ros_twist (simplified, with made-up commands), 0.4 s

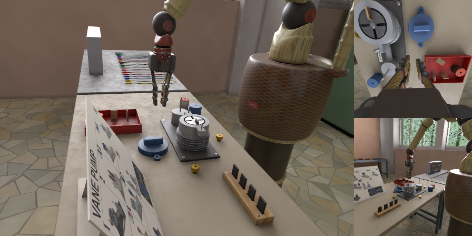R 608 -129 151, 1 -1 -100, 95 -30 1, 18. Base. Camera 1084 655 515, -53 -73 -43, -83 56 7

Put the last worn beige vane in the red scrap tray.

twist: {linear: {x: -0.091, y: 0.240, z: 0.054}, angular: {x: 0.00, y: 0.00, z: 0.00}}
gripper: {position: 0.018}
cmd_vel: {linear: {x: 0.000, y: 0.000}, angular: {z: 0.000}}
